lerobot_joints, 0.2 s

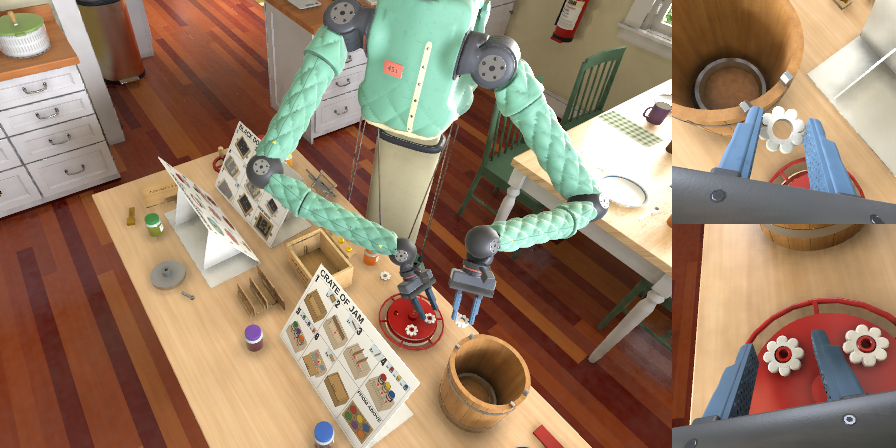R joints 56 11 -100 96 22 -41 -135, 608 312 863, 33 64 -69, 89 -46 0, 46. L joints 8 52 -20 123 22 -74 -131, 703 400 1030, 66 10 -75, 16 -99 1, 35. Torso joints 888. Base. Camera 1440 303 2053, -64 -25 -73, -41 91 5
{"right_j1.pos": 55.6, "right_j2.pos": 11.2, "right_j3.pos": -99.6, "right_j4.pos": 95.7, "right_j5.pos": 22.1, "right_j6.pos": -40.8, "right_j7.pos": -134.5, "right_grip.pos": 41, "left_j1.pos": 8.5, "left_j2.pos": 51.7, "left_j3.pos": -20.4, "left_j4.pos": 123.1, "left_j5.pos": 22.2, "left_j6.pos": -74.0, "left_j7.pos": -131.4, "left_grip.pos": 32, "t1.pos": 888.3, "forward.pos": 0.0, "left.pos": 0.0, "turn_left.pos": 0.0}

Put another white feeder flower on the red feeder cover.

{"right_j1.pos": 55.3, "right_j2.pos": 15.9, "right_j3.pos": -98.0, "right_j4.pos": 101.1, "right_j5.pos": 20.2, "right_j6.pos": -43.4, "right_j7.pos": -132.3, "right_grip.pos": 41, "left_j1.pos": 7.2, "left_j2.pos": 48.6, "left_j3.pos": -23.8, "left_j4.pos": 123.6, "left_j5.pos": 17.5, "left_j6.pos": -73.2, "left_j7.pos": -131.0, "left_grip.pos": 1, "t1.pos": 889.2, "forward.pos": 0.1, "left.pos": 0.2, "turn_left.pos": 0.0}
